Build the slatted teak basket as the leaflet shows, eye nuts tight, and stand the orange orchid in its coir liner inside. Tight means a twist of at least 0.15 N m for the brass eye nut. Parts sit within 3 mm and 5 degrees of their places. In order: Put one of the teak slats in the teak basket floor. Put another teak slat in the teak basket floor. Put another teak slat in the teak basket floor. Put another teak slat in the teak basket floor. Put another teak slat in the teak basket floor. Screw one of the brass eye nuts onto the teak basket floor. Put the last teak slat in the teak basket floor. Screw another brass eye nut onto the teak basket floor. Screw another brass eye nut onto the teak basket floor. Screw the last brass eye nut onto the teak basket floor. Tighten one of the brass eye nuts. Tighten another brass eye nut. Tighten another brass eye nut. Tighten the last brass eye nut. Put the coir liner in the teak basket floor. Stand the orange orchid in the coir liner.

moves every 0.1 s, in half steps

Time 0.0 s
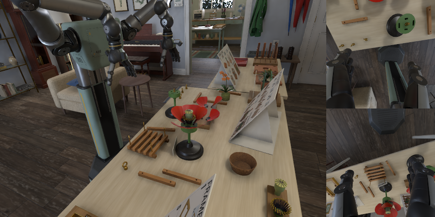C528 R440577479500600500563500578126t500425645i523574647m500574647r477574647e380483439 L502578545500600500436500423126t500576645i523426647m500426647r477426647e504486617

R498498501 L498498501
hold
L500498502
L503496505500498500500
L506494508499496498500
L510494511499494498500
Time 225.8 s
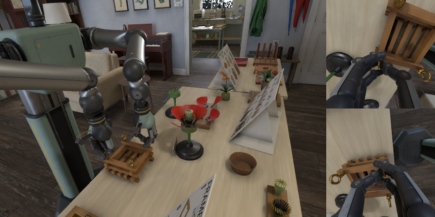C528 R432627394501600499414501552000t500500642i523493643m500513646r477495643e387523345 L471625410500600500403500524000t500502642i523503643m500490646r477504643e464532480

R496498499500598500500t500510495 L501498504500498500500
R498498501500574500500t500508496m500492497 Lm500510497
R497498503500526500500t500502499m500497499 L501500504i500501500m500511496r500501500
R499498504500482500500t500499500m500500499r500501500 Lt500491495i500500501m500510496r500500501
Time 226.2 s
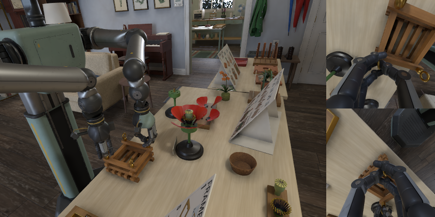C528 R432627394501600500460500592000t500500642i523493643m500514647r477494643e386524344 L471625410500600500403500523000t500502643i523505643m500489647r477506643e464532480

R499498504498460500500t500499500i500501500 Lt500489494i500501500m500511496r500501500
R499498504498456500500t500497500i500504501m500501500r500504501 Lm500512496
R499498504500458500500t500492501i500513502m500504500r500512502 Lt500488493
R501496504500458500500t500489502i500515503m500506501r500514503e503488503 Lr500501499
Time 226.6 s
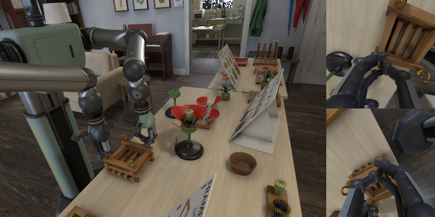C528 R432627394501600500438501578000t500498643i523494643m500515646r477496643e387524345 L471625410500600500403500523000t500502643i523505643m500489646r477506643e464532480

R501486504498454500500t500485502i500516502m500510500r500516503
R501476504498448500500i500514502r500513502
R499474504500432500500m500504500
R499474504500416500500i500506501m500501500r500505501
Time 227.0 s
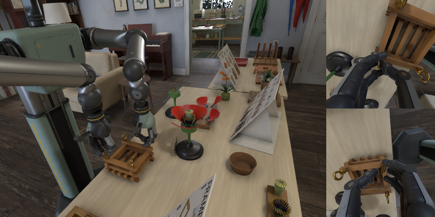C528 R432623395501600500410501543023t500484645i523513646m500524647r477514646e387519345 L471625410500600500403500523000t500501643i523505643m500489647r477507642e464532480

R497480505498404500500i500503501m500498500e503474507
R497486505498398500500m500497500e503474507
R497494505500396500500m500497500e503480507
R499498504500398500500m500497500
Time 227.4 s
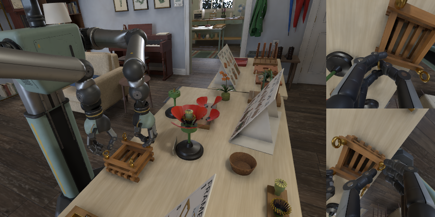C528 R432620395501600500405500470022t500482645i523516647m500522647r477516647e387514346 L471625410500600500403500523000t500501643i523505643m500489647r477507642e464532480

R500498502498398500500m500497500
R499500504498396500500m500497500
R499502504500396500500m500496500e506488508
R497504503500396500500 L500500502500504500500
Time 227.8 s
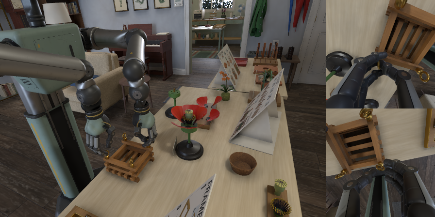C528 R432620395500600500452500412019t500482645i523516647m500518647r477516647e388512348 L471625410500600500403500523000t500501643i523505643m500489647r477507642e464532480

R498512501498398500500m500498500 L499500504500516500500
R498522501498400500500t500501500i500498500m500498500r500498500 L497500503500530502500
R499526504500418500500t500504500i500495500m500496500r500495500e513504507 L497500503500534502500
R499524504500442500500m500495500e514502510 L495500505500530502500
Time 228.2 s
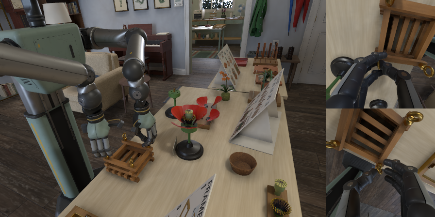C528 R431625395500600499521499402015t500483645i523515647m500516647r477515647e390512349 L471625410501600500408501540000t500501643i523505643m500489647r477507642e464531480

R500512502500468500500t500504500i500495500m500495500r500494500 L495500503500518502500
R498504501t500504500i500495500m500495500r500494500
Rt500504500i500495500m500495500r500494500 L497500503500502500500
Rt500504500i500494500m500495500r500494500
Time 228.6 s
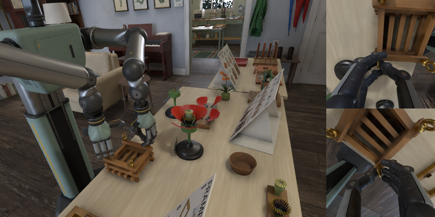C528 R431627395500600499534499406005t500487645i523509647m500510647r477508647e391512350 L471625410501600499412501547000t500501642i523505643m500488647r477507642e464531480

Rt500504500m500495500
Rt500502499i500499499m500499499r500499499 Lt500486492i500502499m500514495r500501500
R499496504t500508496i500496498m500496498r500496498 Lt500483490i500504498m500516494r500503499
R499496506t500516492i500493496m500493496r500492496 Lt500483489m500517493r500503498
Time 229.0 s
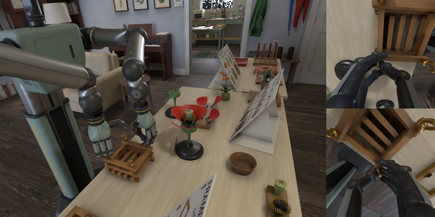C528 R431627395500600499534499406000t500490644i523505646m500506646r477504646e390512350 L471625410501600499412501547000t500501642i523507642m500488647r477508642e464531480

R499494506t500517491i500492496m500492496r500492496 Lr500503498
Rt500510496i500497499m500494498r500496499 Li500502499m500518493
R499494504t500507497m500494498
Rr500501501
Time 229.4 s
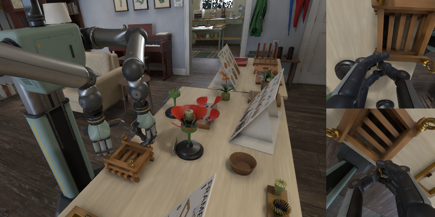C528 R431626396500600499534499406000t500494643i523499644m500508646r477498644e391511350 L471625410501600499412501547000t500500642i523510641m500487647r477510640e464531480

R499496506m500492497
R499498504500502500500t500510495i500498499m500491496r500499499
R499498504500512500500t500512494i500497499m500490496r500497499
R500496502500524500500t500511494i500498499r500498499
